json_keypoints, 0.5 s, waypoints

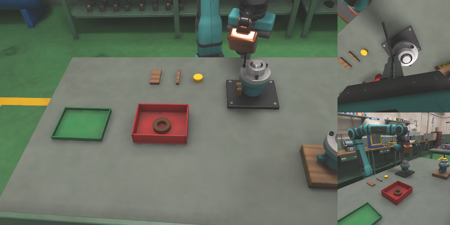R 456 119 143, 1 -1 -100, 25 97 0, 4. Camera 1178 55 662, -67 -16 -73, -16 98 -7
{"arm": {"points": [455.5, 119.8, 262.8, 453.2, 107.4, 142.9, 459.4, 130.8, 142.8]}}

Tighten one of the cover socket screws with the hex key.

{"arm": {"points": [457.3, 113.7, 262.2, 466.0, 108.6, 142.2, 449.5, 120.5, 142.2]}}
